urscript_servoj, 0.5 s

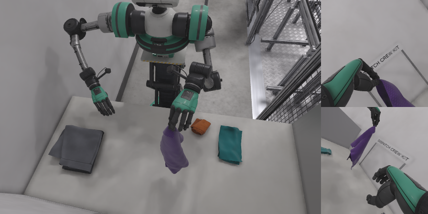R joints 36 83 -49 122 94 -16 -16, 466 -195 1128, 36 34 -87, 65 58 50, 48, tips 15 16 124, 21 78 125, 4 78 125, -12 79 122, -27 81 109. L joints 51 19 -10 107 27 -73 8, 609 168 1370, 63 -17 -75, -73 19 -66, 0, tips 15 -40 125, 22 -51 126, 9 -53 127, -13 -48 121, -28 -49 109. Torso joints 404. Base. Camera 855 219 1950, -47 -16 -87, -20 98 -8
servoj([0.6366, 1.4475, -0.8491, 2.1318, 1.6445, -0.2827, -0.2868]) # right
rq_move(128) # right
set_thumb([0.015, 0.016, 0.124]) # right
set_index([0.021, 0.078, 0.125]) # right
set_middle([0.004, 0.078, 0.125]) # right
set_ring([-0.012, 0.079, 0.122]) # right
set_little([-0.027, 0.081, 0.109]) # right
servoj([0.8885, 0.3230, -0.1688, 1.8659, 0.4667, -1.2774, 0.1356]) # left
rq_move(255) # left
set_thumb([0.015, -0.040, 0.125]) # left
set_index([0.022, -0.051, 0.126]) # left
set_middle([0.009, -0.053, 0.127]) # left
set_ring([-0.013, -0.048, 0.121]) # left
set_little([-0.028, -0.049, 0.109]) # left
set_torso([0.404])
set_base([0.000, 0.000, 0.0000])

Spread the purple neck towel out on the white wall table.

servoj([0.6205, 1.4066, -0.8622, 2.1641, 1.4219, -0.1925, -0.0949]) # right
rq_move(126) # right
set_thumb([0.015, 0.015, 0.124]) # right
set_index([0.021, 0.079, 0.125]) # right
set_ring([-0.012, 0.078, 0.122]) # right
servoj([0.9220, 0.2781, -0.2122, 1.9084, 0.4897, -1.3267, 0.1585]) # left
set_thumb([0.020, -0.081, 0.102]) # left
set_index([0.018, -0.026, 0.113]) # left
set_middle([0.005, -0.038, 0.119]) # left
set_ring([-0.013, -0.047, 0.121]) # left
set_little([-0.027, -0.049, 0.109]) # left
set_base([0.000, 0.000, 0.0001])
